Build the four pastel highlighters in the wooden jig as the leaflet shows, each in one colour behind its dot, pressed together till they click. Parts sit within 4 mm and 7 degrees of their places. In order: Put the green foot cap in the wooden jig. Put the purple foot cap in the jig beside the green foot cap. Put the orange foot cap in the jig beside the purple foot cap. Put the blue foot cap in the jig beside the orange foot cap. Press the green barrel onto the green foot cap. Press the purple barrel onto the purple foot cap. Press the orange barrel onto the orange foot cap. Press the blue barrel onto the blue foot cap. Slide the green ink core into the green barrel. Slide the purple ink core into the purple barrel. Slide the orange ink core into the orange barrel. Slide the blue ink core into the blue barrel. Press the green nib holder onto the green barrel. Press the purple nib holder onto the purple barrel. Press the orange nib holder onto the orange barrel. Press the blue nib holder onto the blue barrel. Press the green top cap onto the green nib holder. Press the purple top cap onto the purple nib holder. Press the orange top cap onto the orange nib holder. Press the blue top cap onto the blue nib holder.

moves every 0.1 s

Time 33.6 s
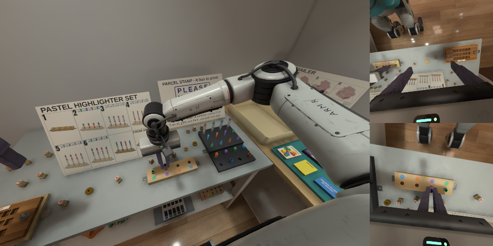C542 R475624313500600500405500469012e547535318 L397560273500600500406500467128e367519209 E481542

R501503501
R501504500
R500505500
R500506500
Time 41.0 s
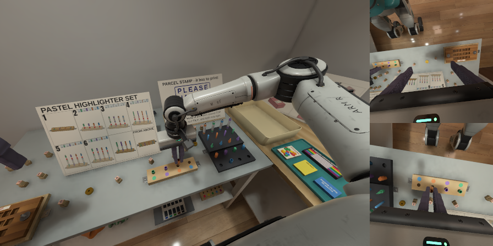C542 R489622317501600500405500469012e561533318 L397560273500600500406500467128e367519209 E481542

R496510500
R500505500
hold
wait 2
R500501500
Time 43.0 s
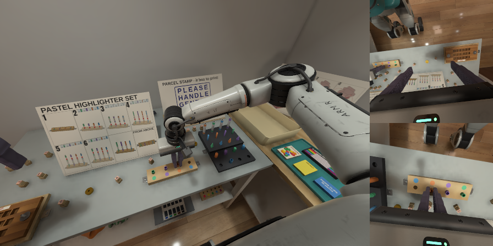C542 R488629317500600500405500469012e559537318 L397560273500600500406500467128e367519209 E481542

hold
hold
hold
hold
R500498500
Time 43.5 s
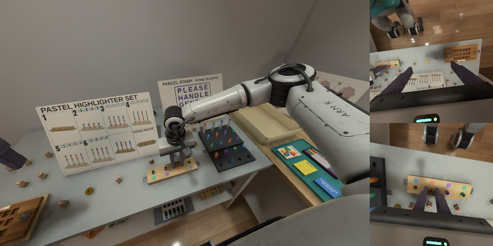C542 R488629317500600500405500469026e559537318 L397560273500600500406500467128e367519209 E481542

R501489500
R504478501
R516474502
R530475503
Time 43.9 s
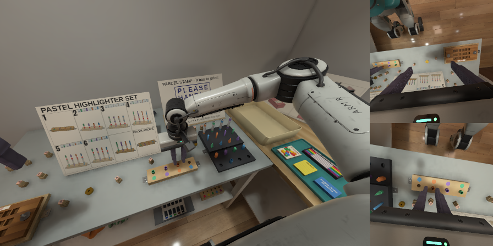C542 R492621318500600500405500469026e564532318 L397560273500600500406500467128e367519209 E481542

R540480503
R545486504
R548490504e545495484
R549492504e547496480
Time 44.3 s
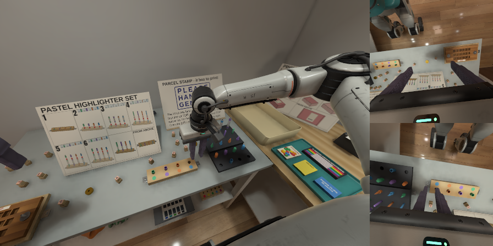C542 R511614319499600500405499469026e584529312 L397560273500600500406500467128e367519209 E481542

R549494504e546501477
R549496505e542504475
R550500505e540506472
R549505504e536509471
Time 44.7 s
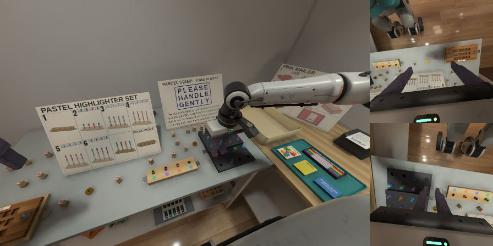C542 R533613322499600500405499469026e604531300 L397561273500600500406500467128e367519209 E481542

R542514503
R535523503
R522529503
R510529502
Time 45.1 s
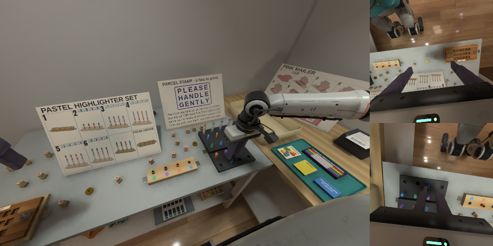C542 R548622323500600499405499469026e614536291 L397561273500600500406500467128e367519209 E481542

R503523500
R501516499
R500508500
hold
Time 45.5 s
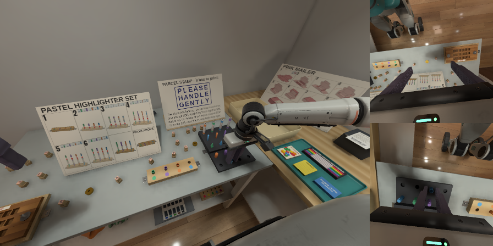C542 R549630323500600499405500469026e613538292 L397561273500600500406500467128e367519209 E481542

hold
hold
R500500500500500500474
hold
hold
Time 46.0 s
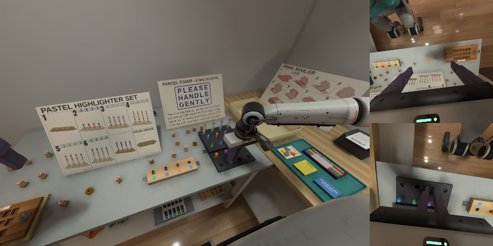C542 R549630323500600500405500469012e613538292 L397561273500600500406500467128e367519209 E481542

hold
hold
hold
R500493500
R500481500
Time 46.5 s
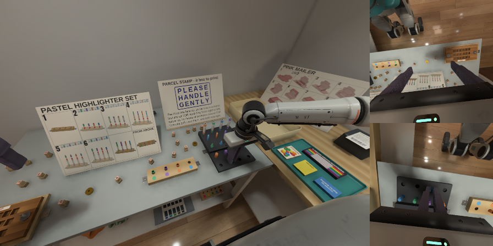C542 R549627323500600500405500469012e613538292 L397561273500600500406500467128e367519209 E481542

R492474500
R480473499e489488511
R467479499e478487522
R456489499e467488530
